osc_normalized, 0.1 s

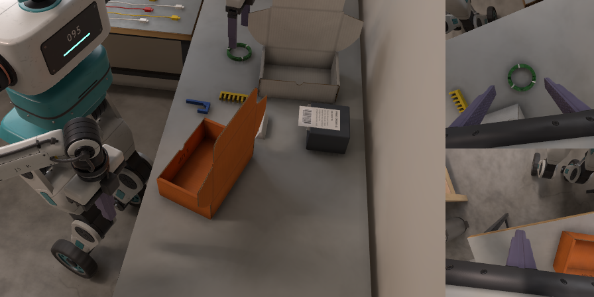R 440 -297 142, -1 0 -100, 0 100 0, 0. L 370 468 89, 0 0 -100, -15 99 0, 112. Base. Camera 914 -643 1040, -30 55 -78, 88 48 0

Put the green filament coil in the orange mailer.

[0.000, 0.000, 0.000, 0.000, 0.000, 0.000, 1.00, 0.003, 0.013, -0.075, 0.000, 0.000, -0.014, -0.74, 0.000, 0.000, 0.000]
